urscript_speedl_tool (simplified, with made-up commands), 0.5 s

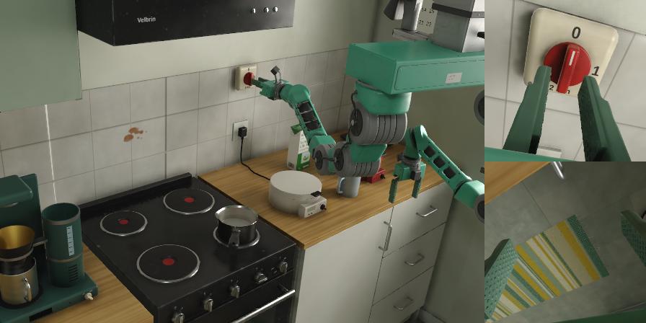R 674 934 1750, 0 100 0, 90 0 43, 104. L 91 605 2051, -65 0 76, 76 0 65, 28. Base. Camera 1910, 3 43 90, 100 -6 0

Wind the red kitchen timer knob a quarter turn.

right: speedl(in_tool([0.000, 0.000, 0.000, 0.00, 0.00, 0.00]), a=5)
right: rq_move(0)
left: speedl(in_tool([-0.002, 0.007, 0.058, 0.00, 0.00, 0.00]), a=5)
left: rq_move(188)
set_base([0.000, 0.000, 0.000])
